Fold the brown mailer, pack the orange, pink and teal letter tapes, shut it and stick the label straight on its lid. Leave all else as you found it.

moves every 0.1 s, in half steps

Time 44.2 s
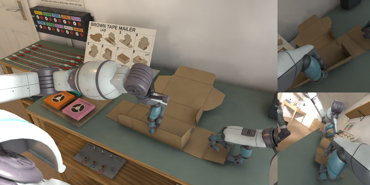C537 R567673384470593521422464552018t525530633i526583635m509555592e553622268 L508666412486596476450473418000t520459652i526442651m506439652e400630452

R493480505511500518500t502509497
R488480508509500518500
R484478511507500516500
R477482516504500511500t501507499
R472488519
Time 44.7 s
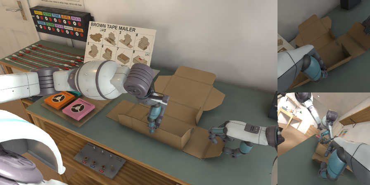C537 R564666386459587527427451549012t526537631i526583635m509555592e553624268 L508666412486596476450473418000t520459652i526442651m506439652e400630452

R472496521502500502500t500504501
R476498518t499500501
R486500512500500500500t499499501
Rt499498501
Rt499498501
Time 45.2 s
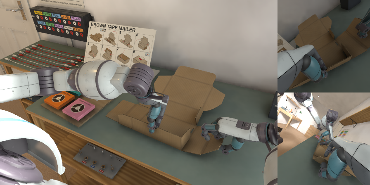C537 R559666389459587527427451548013t525536633i526583635m509555592e552625268 L508666412486596476450473418000t520459652i526442651m506439652e400630452

Rt499498501
Rt499498501
hold
Rt499499500
R502504502498500500500t499501499i500498500
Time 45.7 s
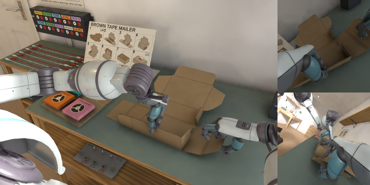C537 R559666389459587527427451548016t524533634i526583635m509555592e552625268 L508666412486596476450473418000t520459652i526442651m506439652e400630452

R502508502495502493500t500501499i501495500
R500512500490502486500e507480493
R500514498489502484500i500495500e507478493
R498514498489502484500i500495500e505482493
R500516498489502484500i500495500e505486495
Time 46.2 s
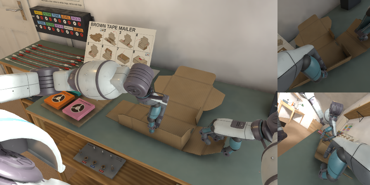C537 R559669388471594520423465554011t524533633i526576635m509555592e553621267 L508666412486596476450473418000t520459652i526442651m506439652e400630452

R500514500490500486500i500495500e504488499
R500508500496500491500i501495500
Ri501495500
R502504500i501495500
Ri500495500
